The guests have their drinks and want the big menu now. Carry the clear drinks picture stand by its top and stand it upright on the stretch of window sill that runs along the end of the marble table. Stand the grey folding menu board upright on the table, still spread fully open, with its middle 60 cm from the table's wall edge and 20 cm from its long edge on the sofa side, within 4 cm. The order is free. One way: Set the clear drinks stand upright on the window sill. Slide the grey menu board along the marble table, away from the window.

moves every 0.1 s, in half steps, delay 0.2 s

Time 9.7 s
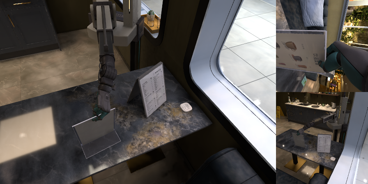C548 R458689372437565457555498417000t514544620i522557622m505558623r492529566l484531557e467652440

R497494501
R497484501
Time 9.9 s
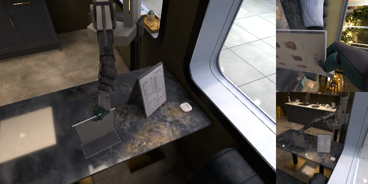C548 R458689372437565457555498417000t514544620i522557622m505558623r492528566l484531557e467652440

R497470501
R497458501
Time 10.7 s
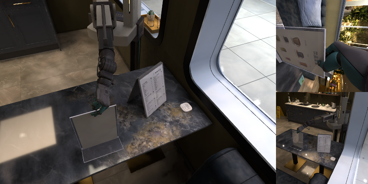C548 R458678372437565457555498417000t517543620i523558622m507556622r492528565l484531556e467643440

hold
R516496505
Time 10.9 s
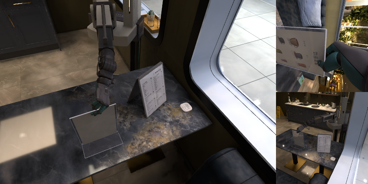C548 R458678372437565457555498417000t517543620i523558622m507556622r492528565l484531556e467643440

R535494512
R555490522500502500500
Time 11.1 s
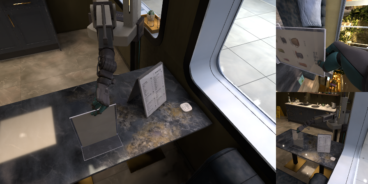C548 R458678372437564457555498417000t517543620i523558622m507556622r492528565l484531556e467643440

R571488529
R590486533500498500500
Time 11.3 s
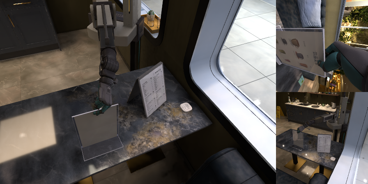C548 R462678373437564457555498417000t517543620i523558622m507556622r492528565l484531556e470642441

R603482539500496500500
R608480542500494500500t501527484
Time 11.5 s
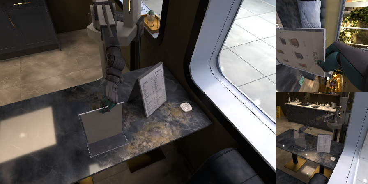C548 R470677376436564457555498416000t517543620i523558622m507556622r492528565l484531556e477641444

R607478544500490500500
R606478545500486500500
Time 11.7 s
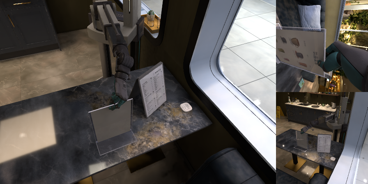C548 R484674381437564456556499417000t517543620i523558622m507556622r492528565l484531556e491639450

R606476545501484498500
R604476544501482498500
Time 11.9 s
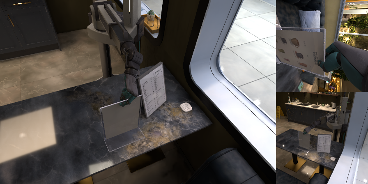C548 R496672386439564453560499420000t517543620i523558622m507556622r492528565l484531556e500637455

R604474544498480499500
R603474546498476499500
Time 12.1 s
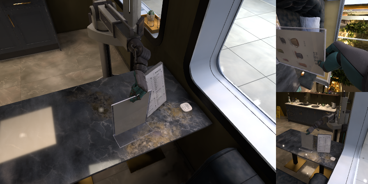C548 R508670391442564450565499424000t517543620i523558622m507556622r492528565l484531556e507635459

R602474548500474500500
R602474548502472501500t501526485
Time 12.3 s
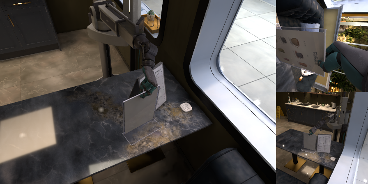C548 R520667396446564445571498429000t517543620i523558622m507556622r492528565l484531556e514633464

R600472547500470500500
R600472547501466498500
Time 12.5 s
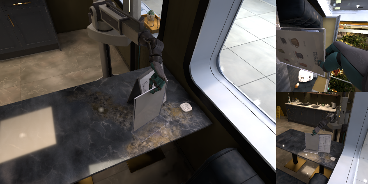C548 R529665400450564441576499435000t517543620i523558622m507556622r492528565l484531556e517632467

R600472547501464498500
R599472548500464500500
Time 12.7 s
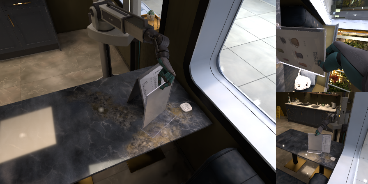C548 R544662406459563435584499446000t517543620i523558622m507556622r492528565l484531556e525628473

R601472550500462500500
R599474548501460498500
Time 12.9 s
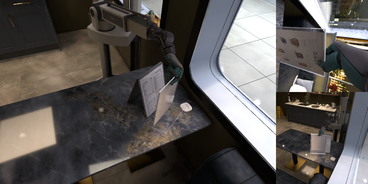C548 R556659412468564430591500458000t517543620i523558622m507556622r492528565l484531556e530626476

R600476547501460498500
R599476546500460500500
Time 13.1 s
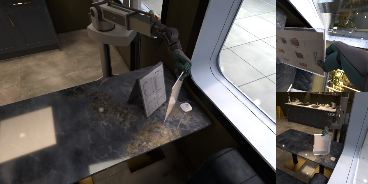C548 R564657416475563427595500467000t517543620i523558622m507556622r492528565l484531556e533625478

R599476548500460500500t500526486m498485492
R598478547501460498500
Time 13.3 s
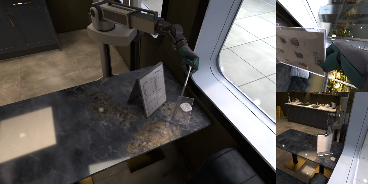C548 R576655421486564424598500482000t517543620i523558622m507556622r492528565l484531556e538623480

R599480546501460498500
R600480547501460498500
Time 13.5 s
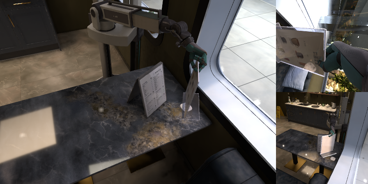C548 R591652428500564423600501500000t516543621i523558622m506556622r492528565l484531556e546620482

R600482547503460499500
R600484547502460501500
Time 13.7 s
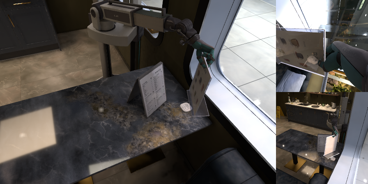C548 R600651432508564423599501511000t516543621i523558622m505556622r492528565l484531556e549619482

R600486544501462498500
R593488540501466498500
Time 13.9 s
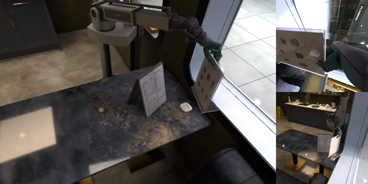C548 R611649438519564426597501526000t516543621i523558622m505556622r492528565l484531556e556617482

R578490533501472498500
R561496527501478498500
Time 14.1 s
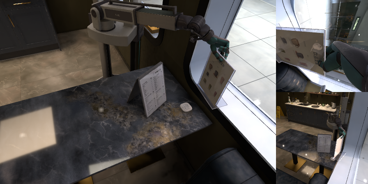C548 R623648443529565429592501539000t516543621i523558622m505556622r492528565l484531556e564615481

R541502518501484498500
R519520507t500526485i498485495
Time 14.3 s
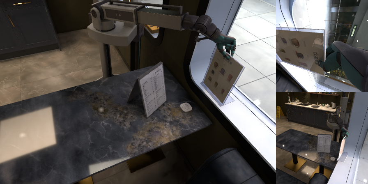C548 R633647447536565433587501549000t516543621i523558622m505556622r492528565l484531556e571615480

R506534501500496500500
R505532503
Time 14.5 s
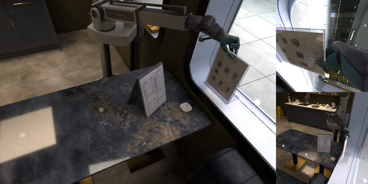C548 R638648450541565435584501554000t516543621i523558622m505556622r492528565l484531556e575615480

R512522507500500500500
R520514510i497488496
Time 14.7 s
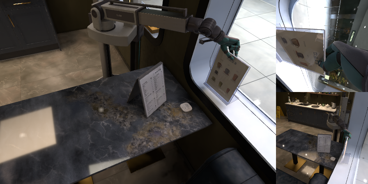C548 R639652450541565436583501555000t516543621i524557622m505556622r492528565l484531556e576619480

R523506512499500502500
R521502512
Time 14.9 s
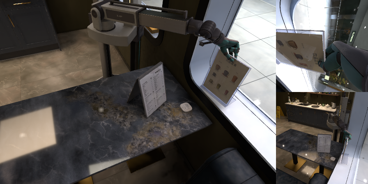C548 R642655451541565436583501555000t515542621i524556621m505556622r492528565l484531556e579622481

R517500510
R509500505
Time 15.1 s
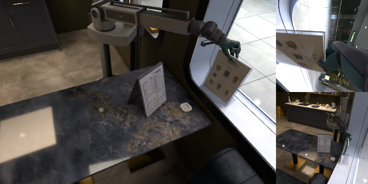C548 R645656453541565436583502555000t514543621i522556621m505557623r492528565l484531556e582622482

hold
hold
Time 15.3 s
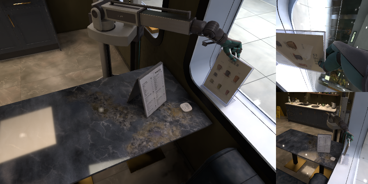C548 R647656454541565436583502555000t514543621i522556621m505557623r492528565l484531556e583622483

Rt501520490i499491497m500488494
Rt500507497i500497499m500496498r500500499l500500501
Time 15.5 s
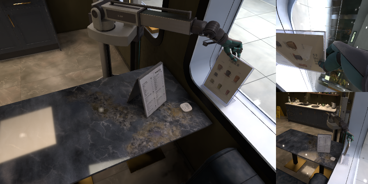C548 R647656454541565436583502555000t514542621i522556621m505557623r492528565l484531556e583622483

Rt500499500i500501500m500501500r500501500l501500500
Rr499500500l501500500
Ri500501500r500500499l501500500
Rt500500499m500500499r500500499l500500501
Rt500497500i500503501m500503500l500500501
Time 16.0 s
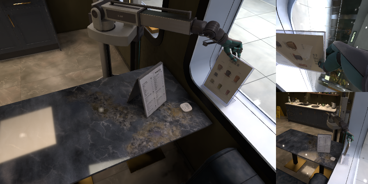C548 R647656454541565436583502555003t514541621i522558622m505559623r492529565l484531556e583622483

Rt500490500i500508501m500507500r500500503l499500505
Rt501488501i501511501m501510500r500500505
Ri501509501r499502509l499501509
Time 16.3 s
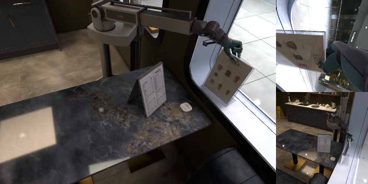C548 R647656454541565436583502555010t514537621i522562623m505563623r492529566l483531557e583622483

Ri501505500m501504500l500500505
Ri501503499m501500499l500500506
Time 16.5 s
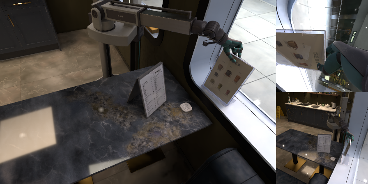C548 R647656454541565436583502555024t514530622i523569624m506569623r492529571l483531562e583622483

Ri501501499m500499500r500501503l500500505
Ri500499500m500498500r500501503l500501502
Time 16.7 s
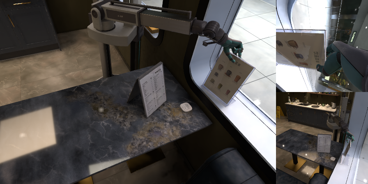C548 R647656454541565436583502555027t515528622i523570624m506571623r491530575l482531565e583622483

Ri500497500l500501502
Ri500497500l500501502
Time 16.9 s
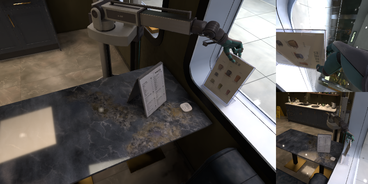C548 R647656454541565436583502555028t514528622i524571623m506570623r491531577l482531568e583622483

Ri500498500m500498499l500501503
Rl500501502
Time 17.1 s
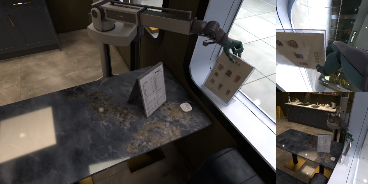C548 R647656454541565436583502555026t514528622i524569623m506570623r491531578l482532569e583622483

hold
R497498498
R495498497
Rm500499500
R497498498
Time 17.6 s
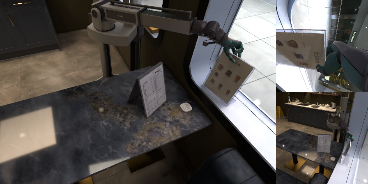C548 R647656454541565436583502555025t514528622i524568623m506569623r491532579l482532570e583622483

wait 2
R494480506t501499500i500501500m500500501
R492460514t501498500i500502500m500501500
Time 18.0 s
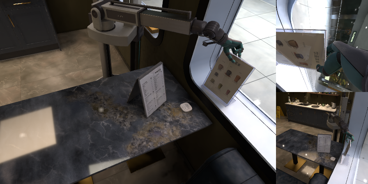C548 R647656454541565436583502555026t514528622i524568623m506569623r491532579l482532570e583622483

R488442521t500497500m500502500
R484434523t500498500
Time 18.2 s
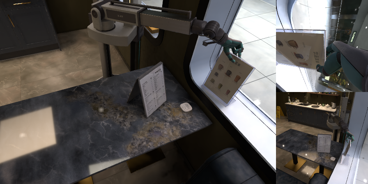C548 R646655454541565436583502555026t515528622i524568623m506569623r491532579l482532570e583621483

R469438512504504498500t500498500i500501500
R453454497509506496500t500499500i500501500
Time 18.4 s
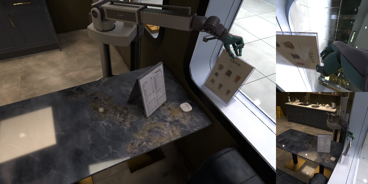C548 R646649457541565436583502555029t515526622i524570623m506570623r491532579l482532570e582616485

R425464478514510492500
R401472466520514491500
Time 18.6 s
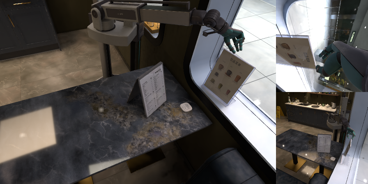C548 R641641459540566436584500554031t515525622i524570623m506571623r491532579l482532570e576608487

R386482457525518489500
R383494450529518492500
